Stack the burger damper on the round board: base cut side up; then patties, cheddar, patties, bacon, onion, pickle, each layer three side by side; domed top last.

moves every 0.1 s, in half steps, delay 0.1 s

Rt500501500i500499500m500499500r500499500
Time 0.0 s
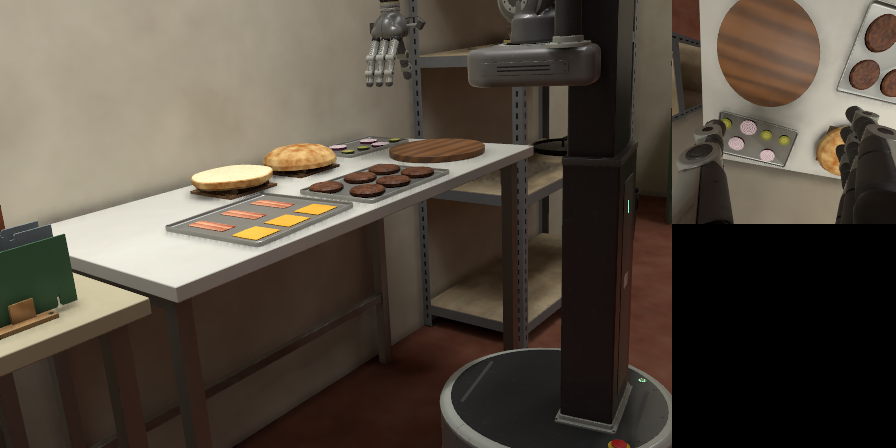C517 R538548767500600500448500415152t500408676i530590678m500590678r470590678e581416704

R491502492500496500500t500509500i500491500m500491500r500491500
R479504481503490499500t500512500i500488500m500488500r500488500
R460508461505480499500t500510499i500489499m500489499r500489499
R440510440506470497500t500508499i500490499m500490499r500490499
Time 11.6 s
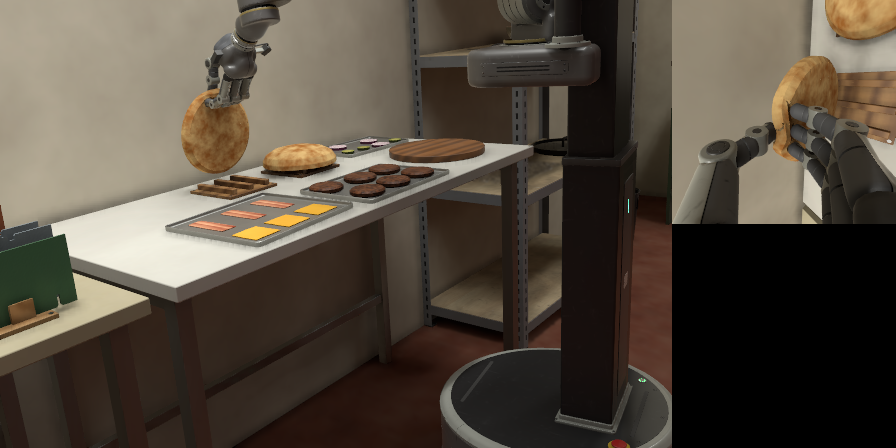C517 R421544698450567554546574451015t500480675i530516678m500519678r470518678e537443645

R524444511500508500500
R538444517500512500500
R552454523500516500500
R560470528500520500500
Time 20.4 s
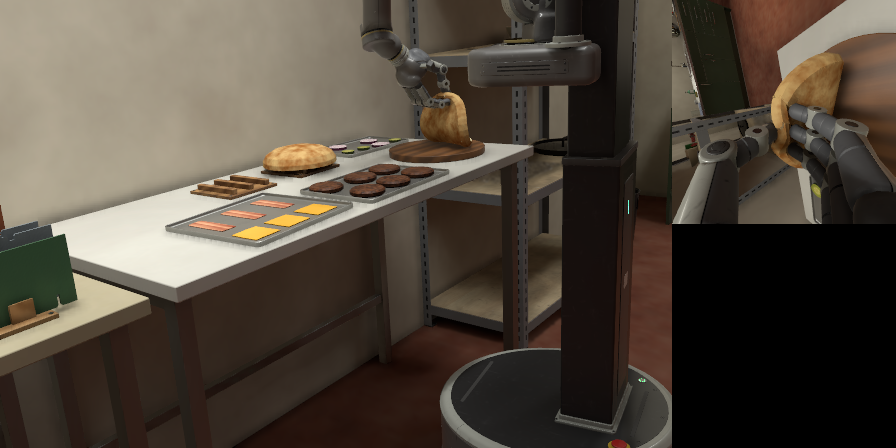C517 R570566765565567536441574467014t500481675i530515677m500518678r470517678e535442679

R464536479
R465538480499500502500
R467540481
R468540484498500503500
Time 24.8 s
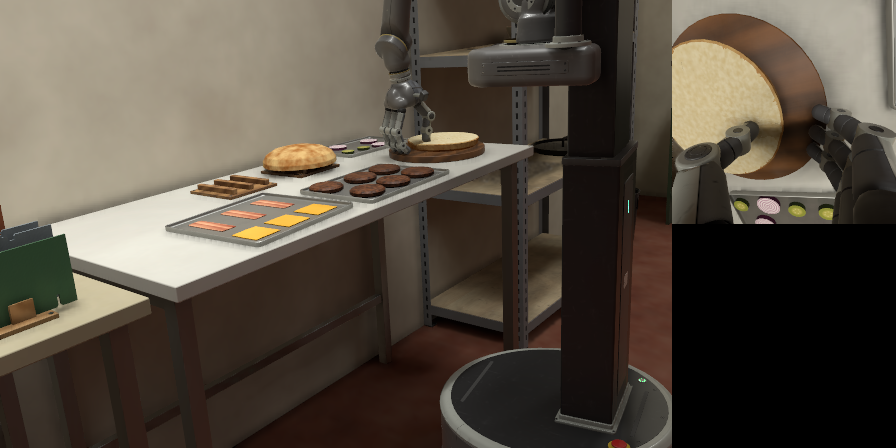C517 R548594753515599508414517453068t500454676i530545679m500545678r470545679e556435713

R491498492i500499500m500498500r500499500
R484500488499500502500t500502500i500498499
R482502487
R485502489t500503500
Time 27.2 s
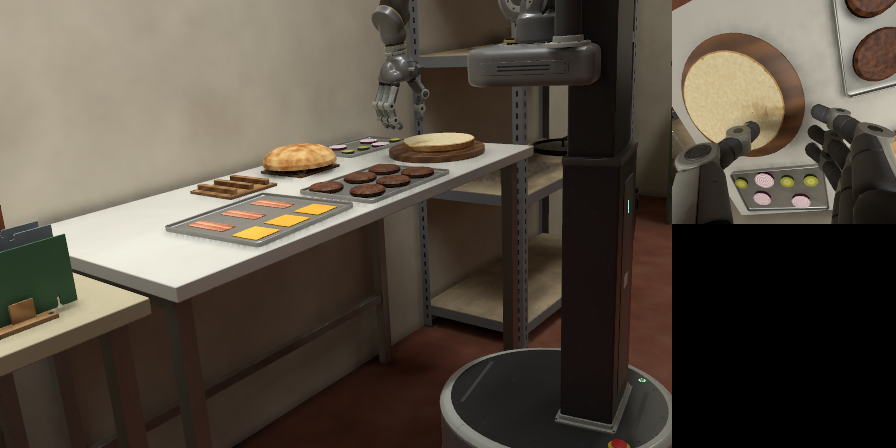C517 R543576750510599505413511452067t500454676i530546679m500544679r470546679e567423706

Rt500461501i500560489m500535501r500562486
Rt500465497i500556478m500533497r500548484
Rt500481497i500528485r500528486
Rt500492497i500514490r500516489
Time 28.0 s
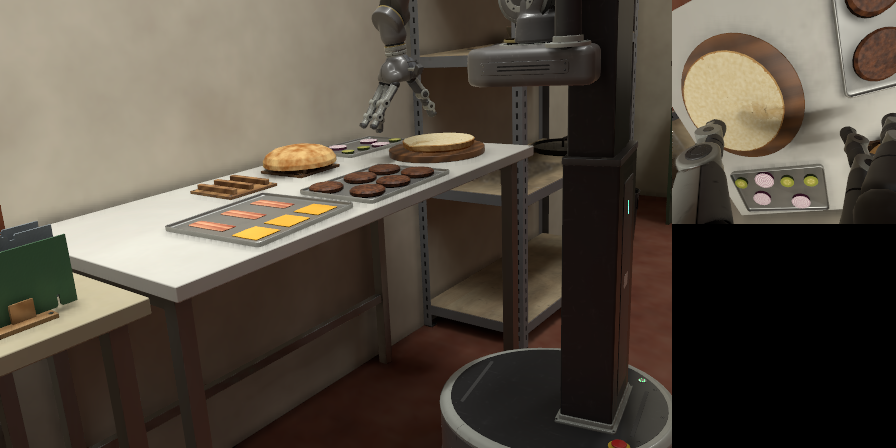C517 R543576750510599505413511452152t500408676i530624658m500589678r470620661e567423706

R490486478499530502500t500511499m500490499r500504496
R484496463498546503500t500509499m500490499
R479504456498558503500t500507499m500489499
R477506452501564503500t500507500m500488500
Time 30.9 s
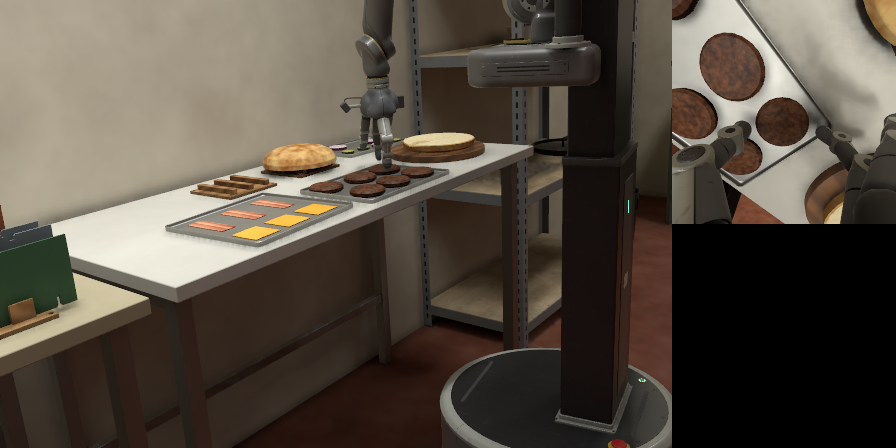C517 R523596708500600500488500599088t500443676i530625657m500554678r470625657e543434682

R500520500
R500510500
hold
hold
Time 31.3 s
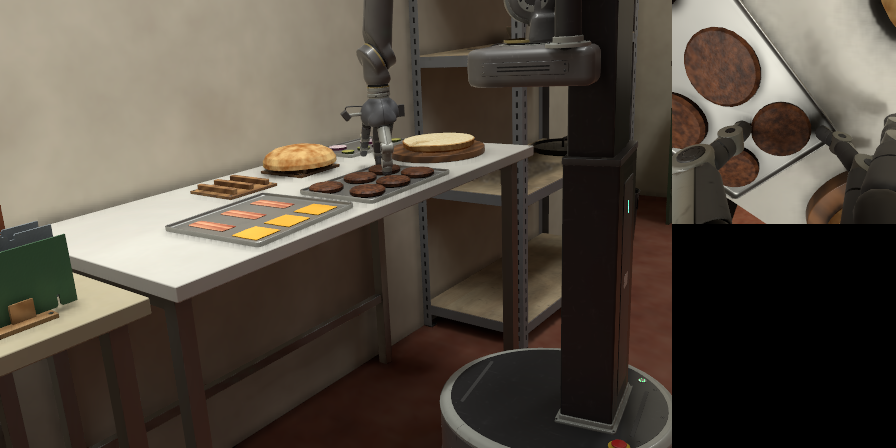C517 R523600708500600500488500599088t500443676i530625657m500554678r470625657e541437685

R501500498
R501498498t500504500m500495501
Rt500505500
Rm500495500
Rt500505500m500495500
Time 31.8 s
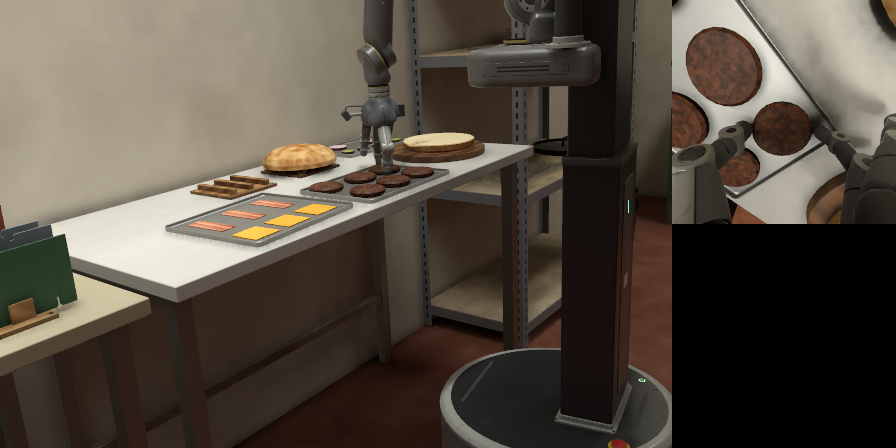C517 R523600708500600500488500599083t500445676i530625657m500552678r470625657e541436685

Rt500505500m500495498
Rt500505499m500495497
Rt500505497m500495495
Rt500505496m500494493
Rt500506493m500494493
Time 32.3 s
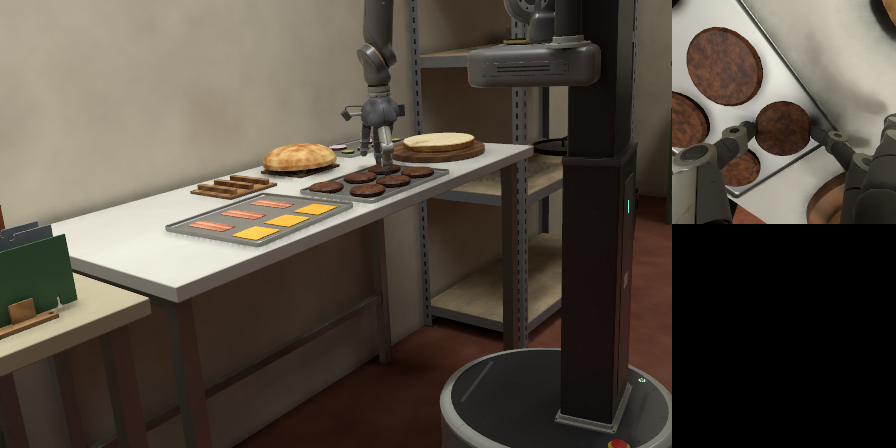C517 R523600708500600500488500599072t500450675i530625657m500546675r470625657e541436685

Rt500506493m500494493
Rt500506492m500494492
Rt500506493m500493493
Rm500493494
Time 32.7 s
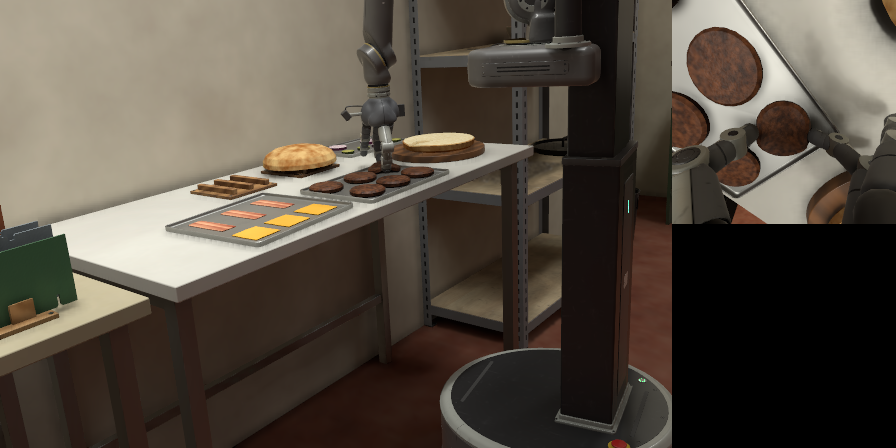C517 R523600708500600500488500599062t500455668i530625657m500540666r470625657e541436685

Rt500504496m500493496
Rt500500503m500494498
Rt500498506m500494499
hold
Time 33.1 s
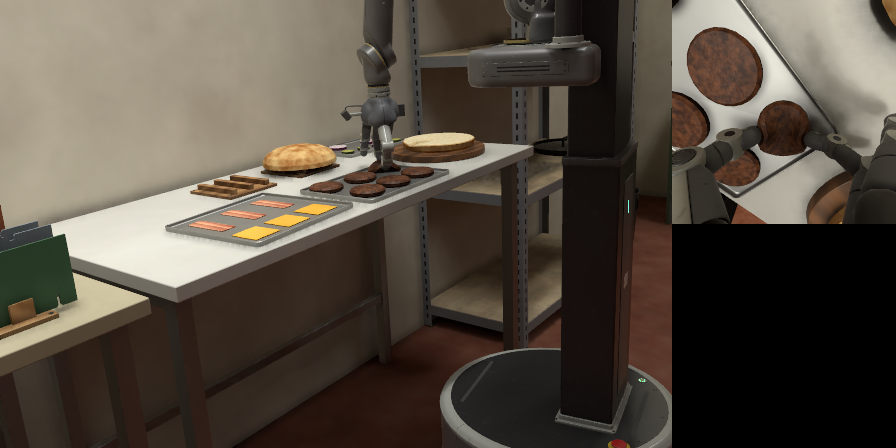C517 R523600708500600500488500599053t500458663i530625657m500535661r470625657e541436685

Rt500500503
Rm500494500
hold
Rt500504498m500499499
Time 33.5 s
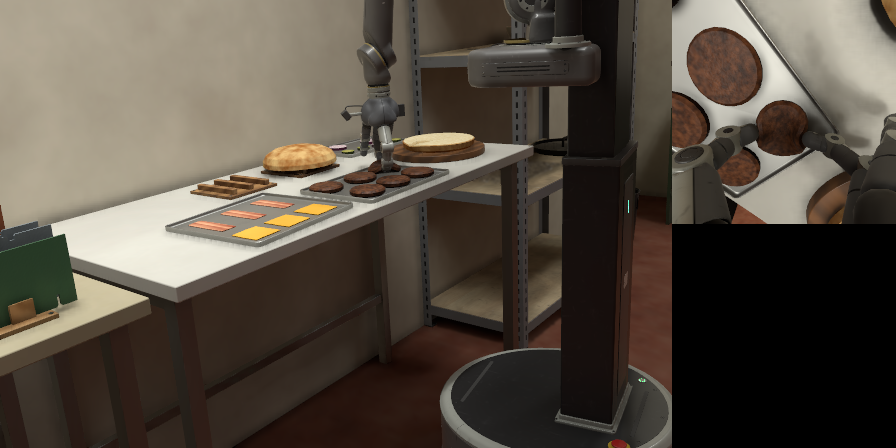C517 R523600708500600500488500599055t500454669i530625657m500532661r470625657e541436685

Rt500511491i500497502m500495497r500498502
Rt500514490i500493506m500490495r500493506
Rt500513491i500493506m500487495
Rt500508496i500492506r500492506
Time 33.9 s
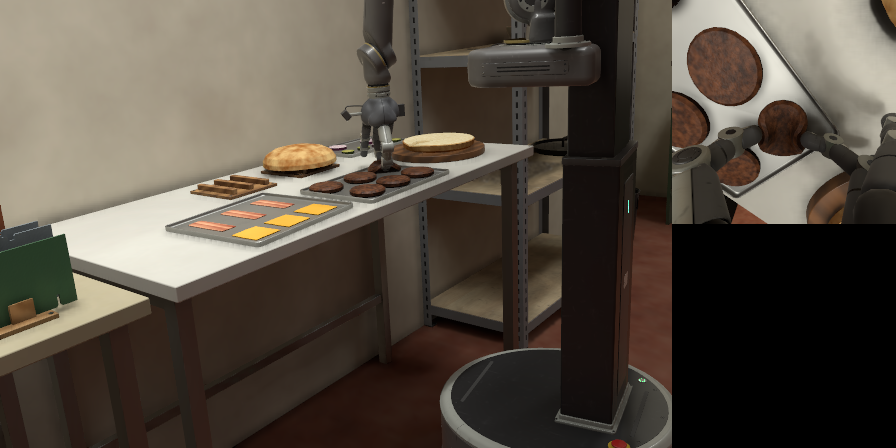C517 R523600708500600500488500599044t500462663i530622659m500529659r470622659e541436685

Rt500505497i500492506r500492506
Rt500504497i500492506m500494499r500492506
Rt500509497i500492505m500490499r500492505
Ri500492505r500492505
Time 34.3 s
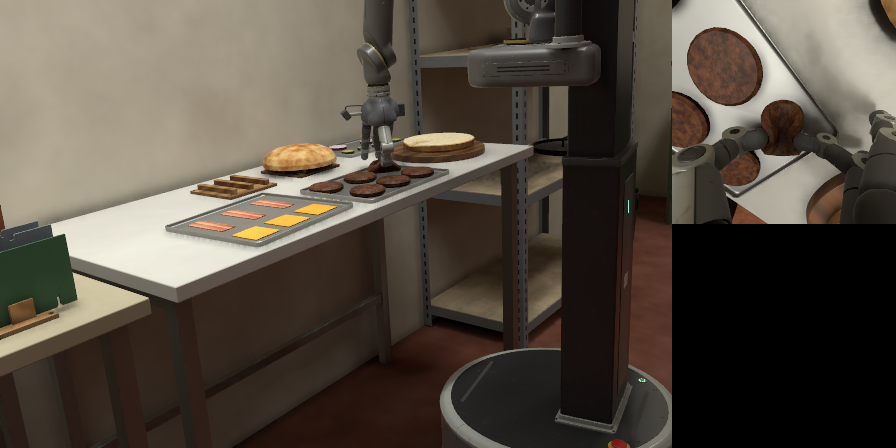C517 R523600708500600500488500599030t500468657i530612667m500521656r470612667e541436685

R500504500i500492505r500492505
R502506501502500501500t500506499i500492505m500493500r500492505
Rt500506499i500493504m500494500r500494503
R500506500503500499500t500506499m500494500r500497501
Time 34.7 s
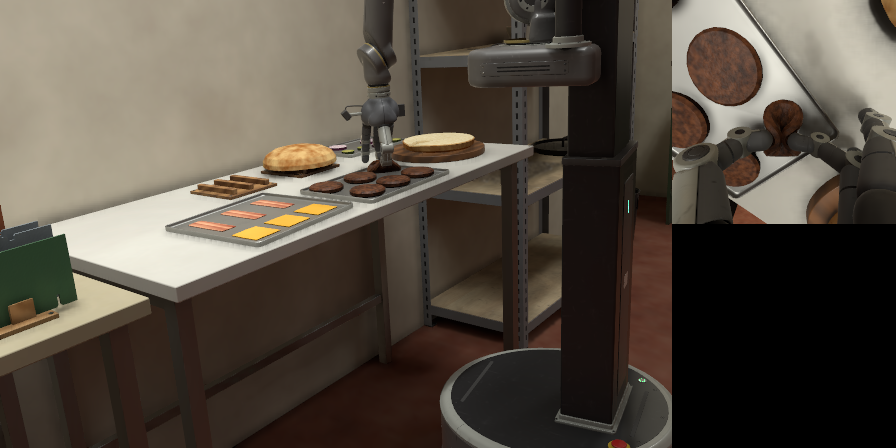C517 R523600708500600500488500599016t500474656i530602673m500514655r470602673e541436685

R499508502t500507499m500494499r500498501
R499510502504500500500i500498501m500494499r500497501
R501510503504500500500t500507499m500494499
R500510500504500500500m500494499
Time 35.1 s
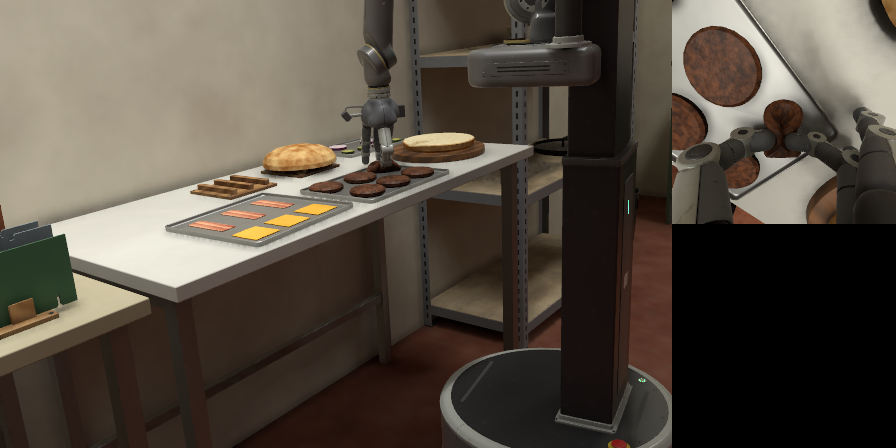C517 R523600708500600502488498599010t500477656i530598675m500511655r470598675e540437684

R500512500504500500500m500493499r500498501
R500512500504500500500t500506499
R501512503504500500500
R501512503504500500500t500507499m500494499
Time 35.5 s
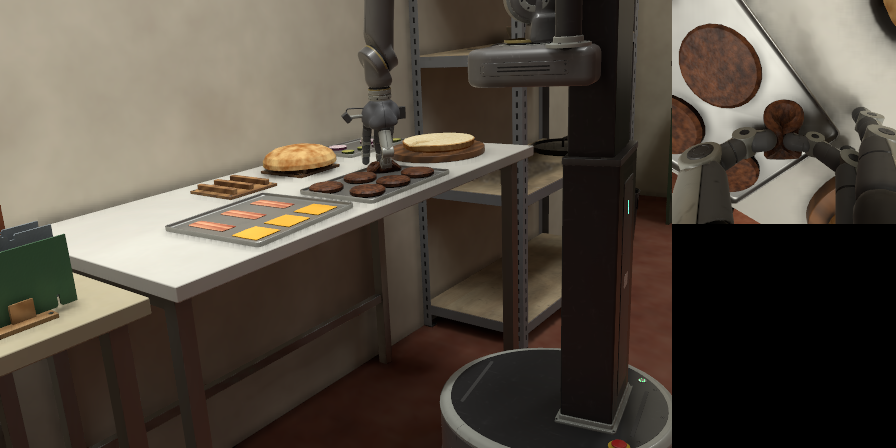C517 R523601708499600505488495599007t500479656i530597676m500509656r470595676e540437682

R501512503m500493499
R501512503503500499500
R501512503
hold
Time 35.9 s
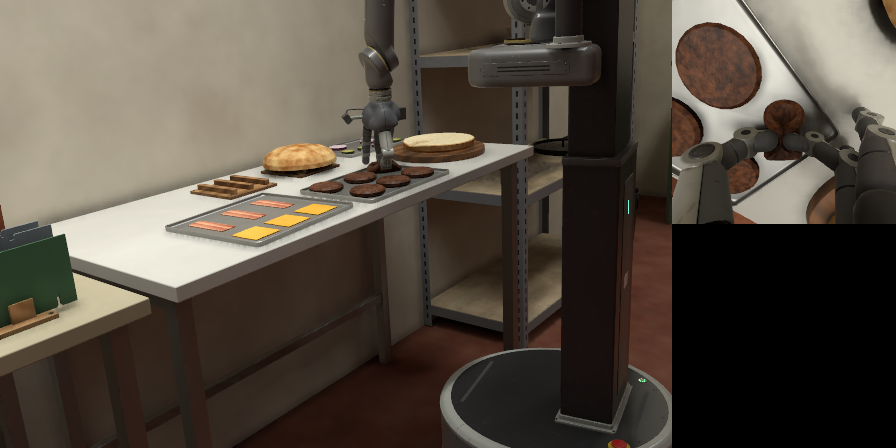C517 R523601708499600508488492599005t500481656i530597676m500509656r470594677e539437681

R501512503502500501500m500493498
hold
R501512503
hold
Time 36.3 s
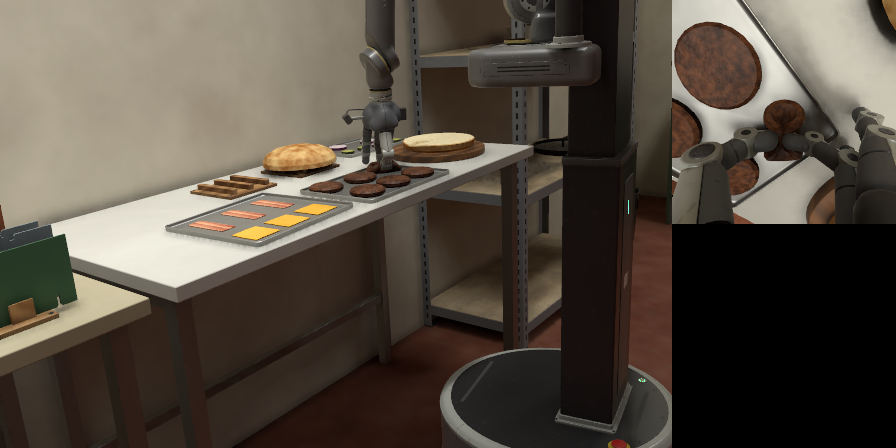C517 R523602708498600509488491599004t500481656i530597676m500508656r470594677e539437682

hold
Rt500506499
hold
R500508504
hold
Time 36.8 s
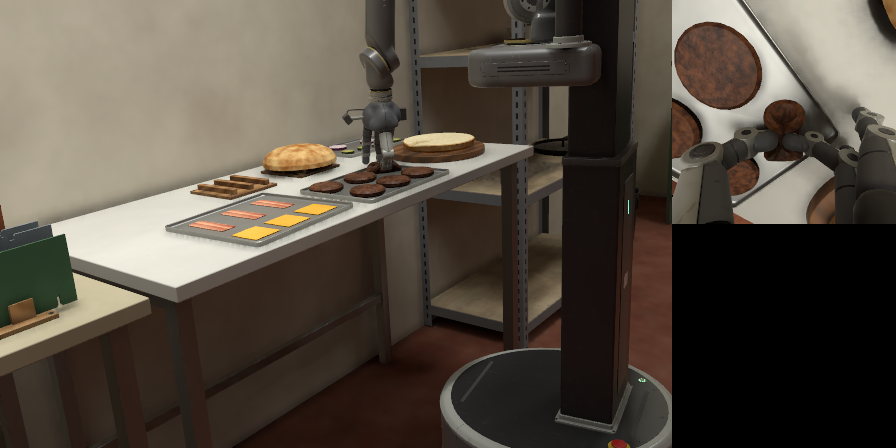C517 R523602708498600509488491599004t500481656i530597676m500508656r470594677e539437682

R501506503
R501504503m500493498
R501500503
R501498503t500506498
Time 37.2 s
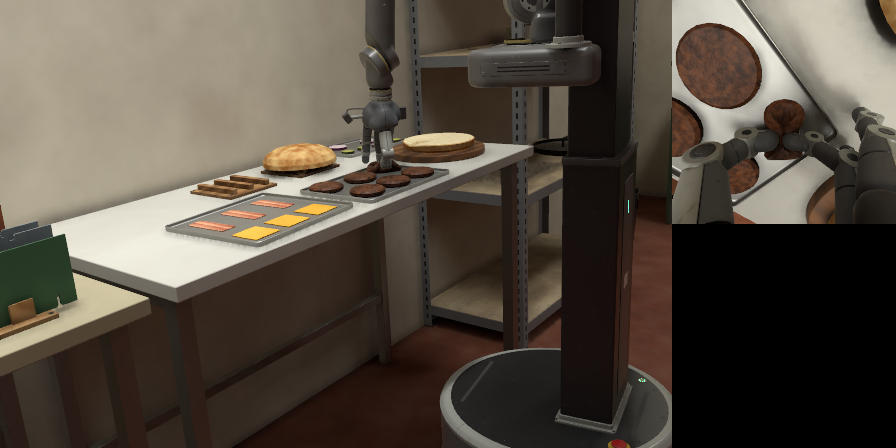C517 R523601708498600509488491599004t500481656i530597676m500509657r470594677e540437681

R499496502m500492497
R499492502498500499500t500506498
R501478503492500498500m500491497
R500462504488500498500t500507497m500491496
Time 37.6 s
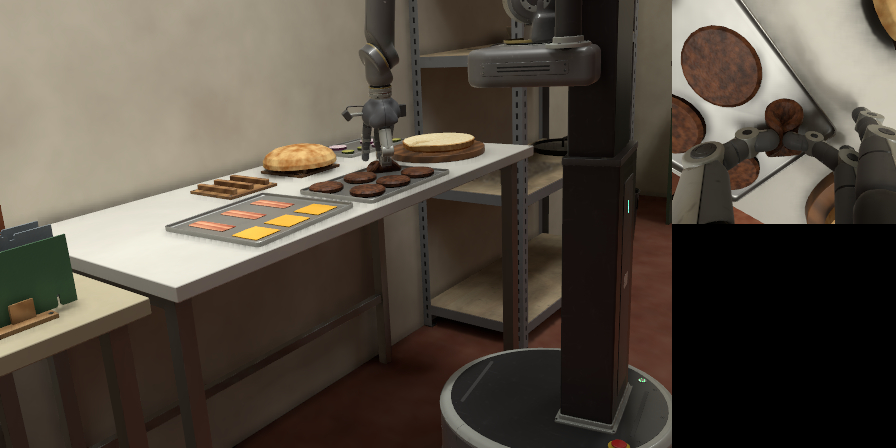C517 R523599708499600508488492599003t500482657i530597676m500509658r470594677e541436679

R501444505489500498500t500507497m500490495
R502426504494500499500t500507497
R508408509t500507497m500490495
R515402522498498499500
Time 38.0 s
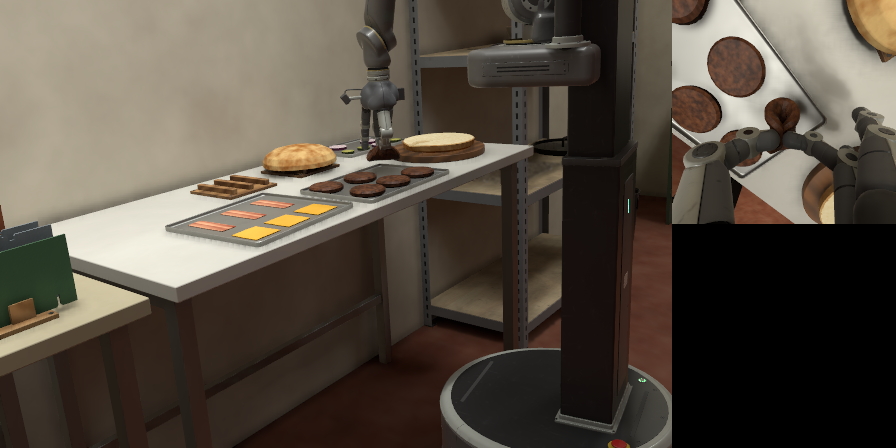C517 R523587709499600501488499599002t500483657i530597676m500508659r470594677e548428676

R527412541t500507497m500489495
R540432560498498499500m500489494
R551460575499496497500t500508497
R560486585501496498500
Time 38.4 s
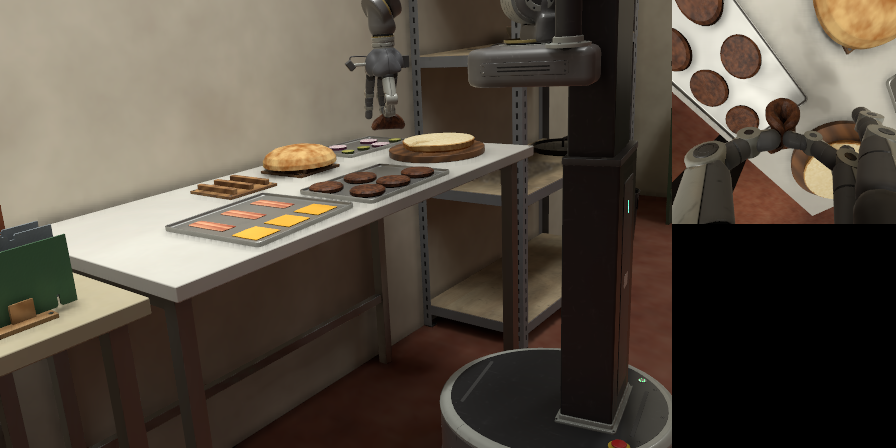C517 R529568717499600500487500599001t500483658i530597676m500508660r470594677e564417674

R559498589501496498500t500508496m500489494
R559500589501496498500m500489494
R560500588500496500500
R560500588500496500500
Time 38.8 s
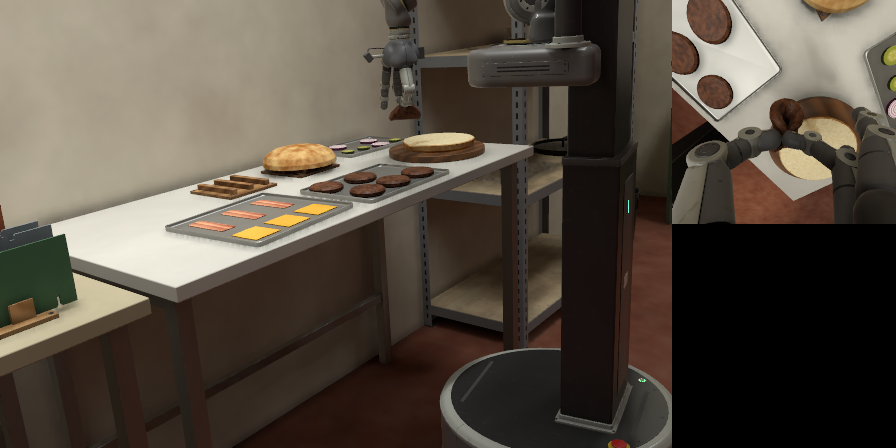C517 R542566736500600500483500599000t500485658i530597676m500507660r470594677e567417684

R562500589501496498500t500508496
R562500589503496499500e501514551
R560500588502496501500
R560502588500496500500
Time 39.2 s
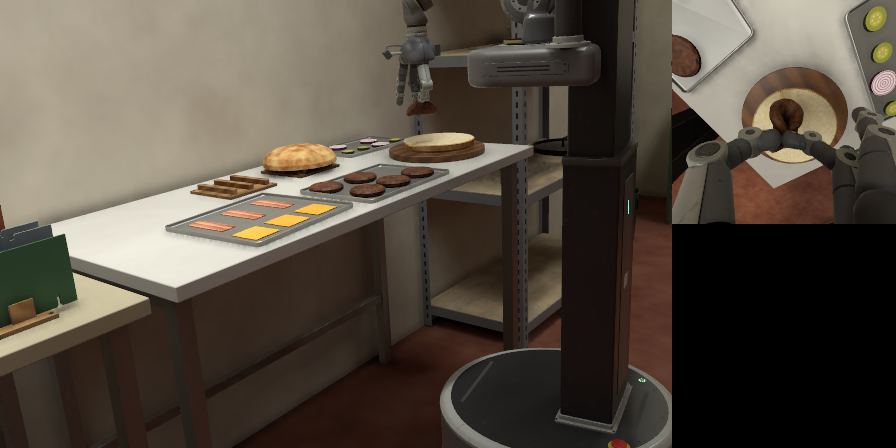C517 R556566756500600500480500598000t500485658i530597676m500507660r470594677e568419696

R558508584501496498500m500488493
R551516575503496499500
R534528549
R518536524
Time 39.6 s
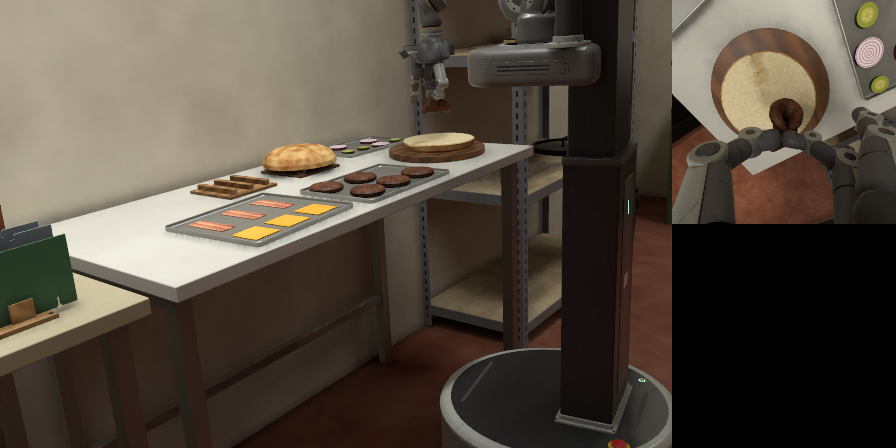C517 R569568774500600500477500597000t500485658i530597676m500507660r470594677e570424710

R506524510
hold
R499500497500498500500
hold
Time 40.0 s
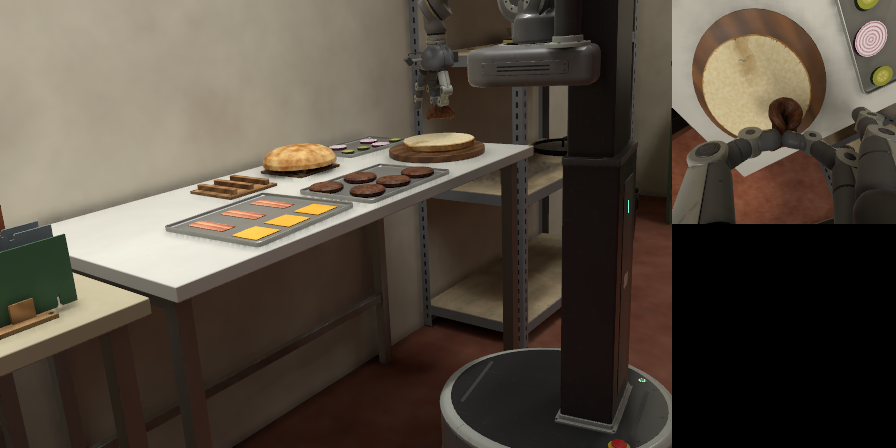C517 R571573778500600500477500597000t500485658i530597676m500507660r470594677e569427715

hold
R500498500
hold
R500498500
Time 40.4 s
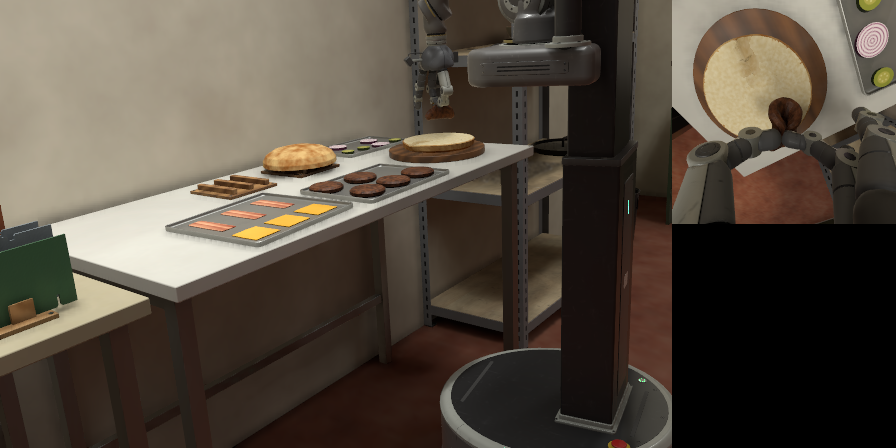C517 R571573778500600500476500597000t500485658i530597676m500507660r470594677e570427715

R500498500
hold
R500498500
hold
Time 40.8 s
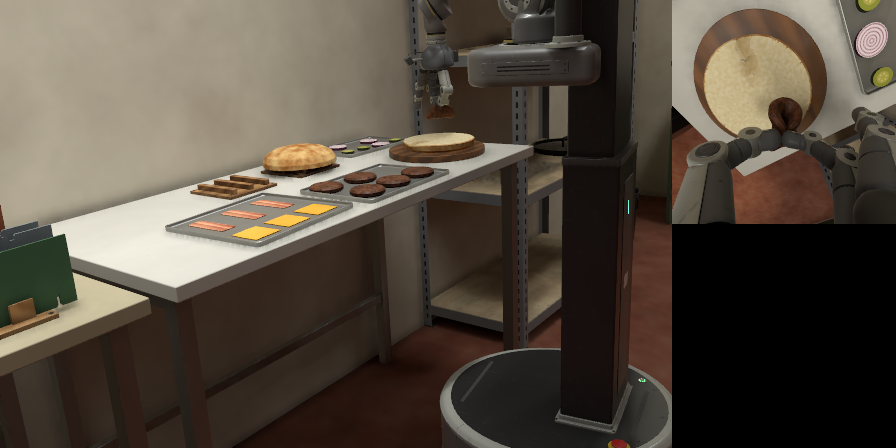C517 R571573778500600500476500597000t500485658i530597676m500507660r470594677e570427715

hold
R501518498
R502536497500502500500
R502548497
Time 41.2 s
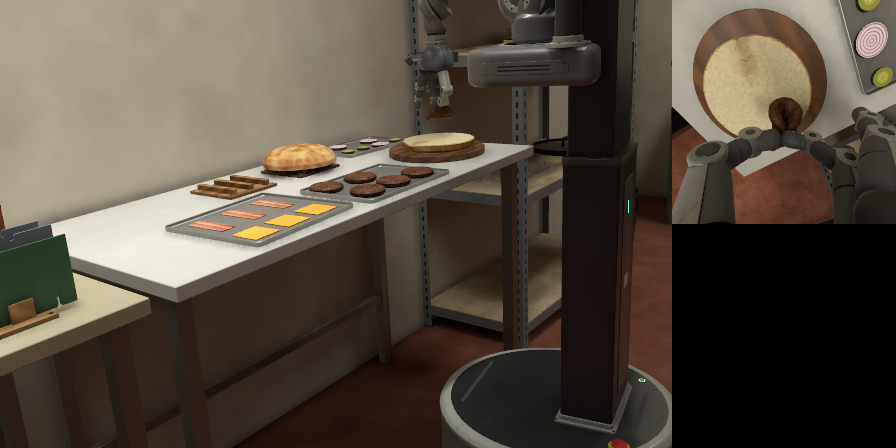C517 R571574777500600500476500597000t500485658i530597676m500507660r470594677e569428716

R504550498
R501542498
R500528500m500489494
R500512500t500500501i500507496m500498500r500508496
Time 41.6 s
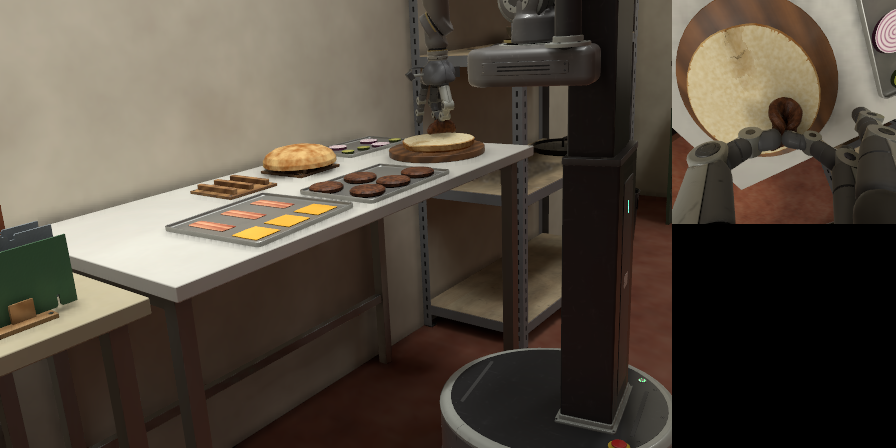C517 R572585777500600500477500597000t500485658i530597676m500507660r470594677e568433722

Rt500484510i500519488m500519510r500517491
Rt500473512i500519488m500534513r500528482
Rt500472510i500516489m500534511
R500502500t500477504i500512490m500520504
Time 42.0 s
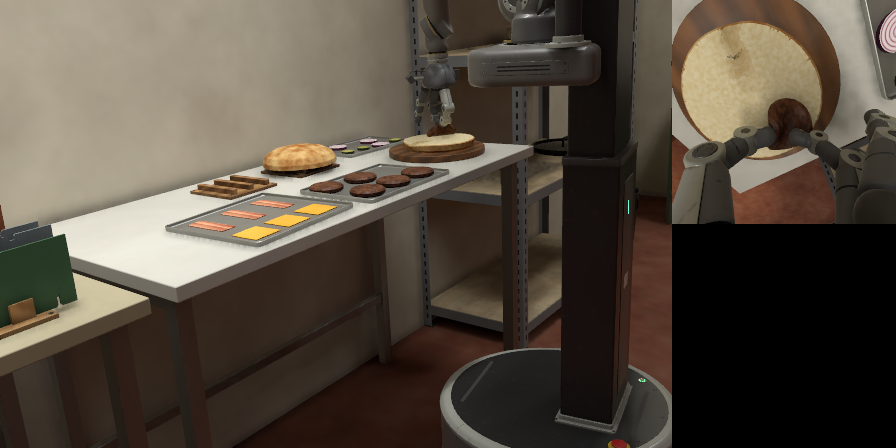C517 R572586777500600500477500597028t500472666i530612667m500524669r470612667e568434723

Rt500485501r500505496
Rt500492498
Rt500502499
Rt500506499
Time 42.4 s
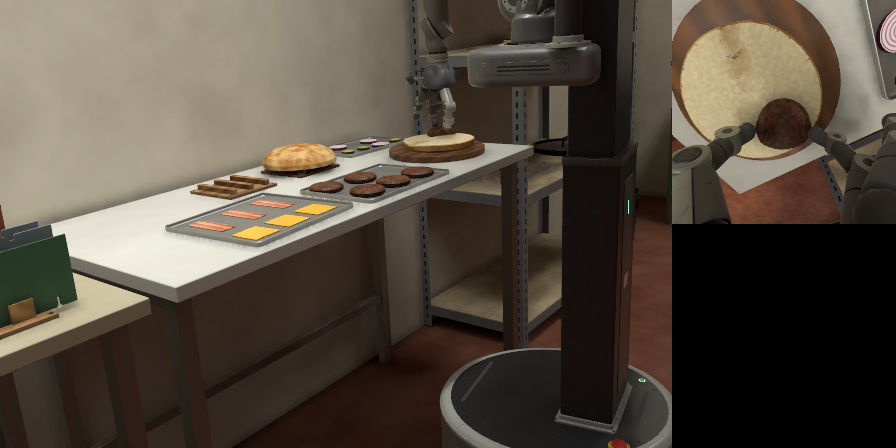C517 R572586777500600500477500597071t500449671i530624657m500543673r470624658e568434723

Rt500505501r500502498
hold
hold
hold
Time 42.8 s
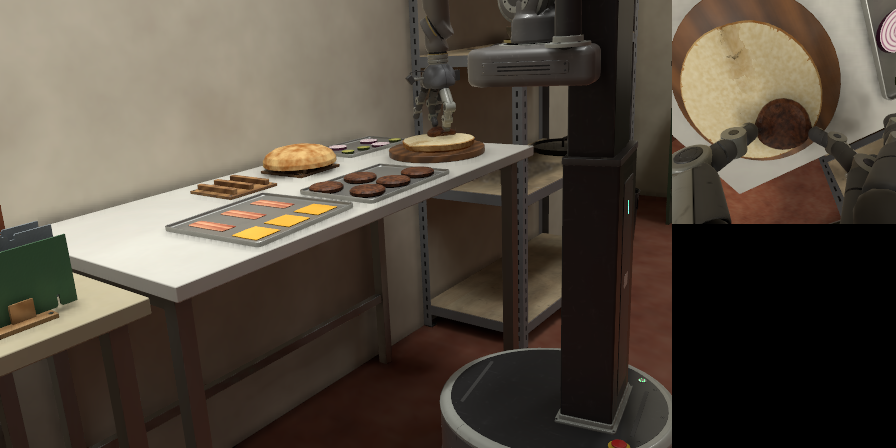C517 R572587777500600500477500597066t500454671i530624657m500544673r470623659e568434723

hold
hold
R500502500
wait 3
R500482500
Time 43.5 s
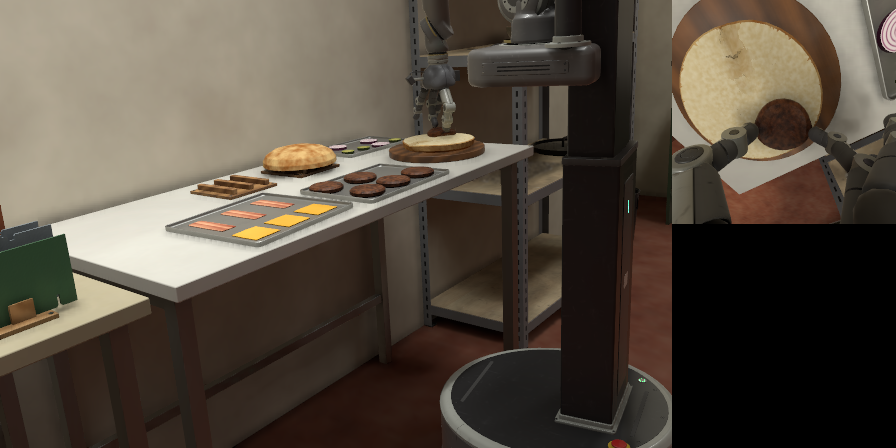C517 R572587777500600500477500597066t500454671i530624657m500544673r470623659e568434724

R500460500
R500438500
R499424497t500496505m500504505
R494438490501502498500t500489505m500511505
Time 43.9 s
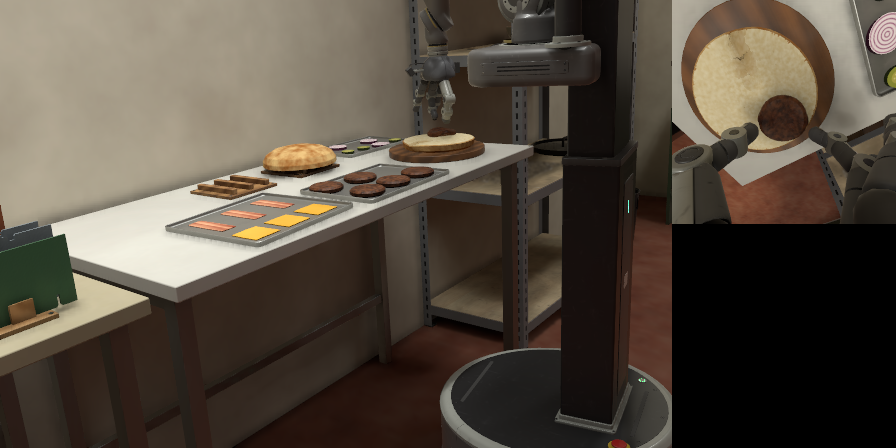C517 R572579777500600500477500597066t500454671i530624657m500544673r470623659e569430719

R484462479501506498500
R467488458498512499500t500494501e482488460
R452502435498518499500e473492455
R439508417500524500500e470490444
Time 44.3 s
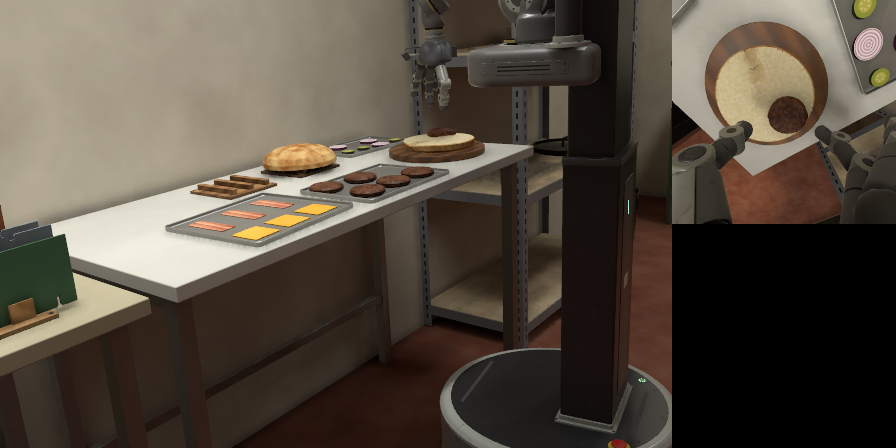C517 R568569772500600500482500598086t500444676i530624657m500554678r470623659e569424709

R432510406500526500500
R429510402500528500500
R428510404500528500500
R429510402500528500500
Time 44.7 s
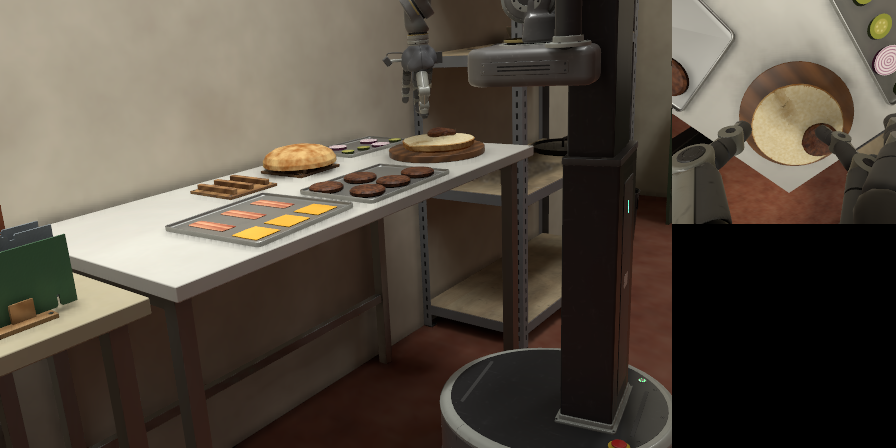C517 R553571752500600501502499600087t500443676i530624657m500554678r470623659e562422695

R428510401497528501500
R428510401497528501500
R428510404500528500500
R429510402500528500500
